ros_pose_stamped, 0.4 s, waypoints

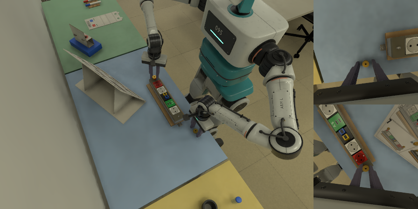R 384 -148 76, 0 0 -100, 80 -60 0, 24. L 312 233 19, 0 0 -100, 6 -100 0, 47. Base. Camera 675 532 947, -22 -48 -85, -91 40 1
right_pose: {position: {x: 0.3844, y: -0.1478, z: 0.0762}, orientation: {x: 0.895, y: 0.447, z: 0.000, w: 0.002}}
right_gripper: {position: 0.0239}
left_pose: {position: {x: 0.3122, y: 0.2331, z: 0.0187}, orientation: {x: -1.000, y: -0.029, z: 0.000, w: 0.002}}
left_gripper: {position: 0.0473}
base: {forward: 0.0000, left: 0.0000, turn_left: 0.000}

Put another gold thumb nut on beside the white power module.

right_pose: {position: {x: 0.3840, y: -0.1475, z: 0.0768}, orientation: {x: 0.895, y: 0.447, z: 0.000, w: 0.002}}
right_gripper: {position: 0.0005}
left_pose: {position: {x: 0.3125, y: 0.2335, z: 0.0194}, orientation: {x: -1.000, y: -0.025, z: 0.001, w: 0.002}}
left_gripper: {position: 0.0118}
base: {forward: -0.0005, left: 0.0000, turn_left: 0.000}
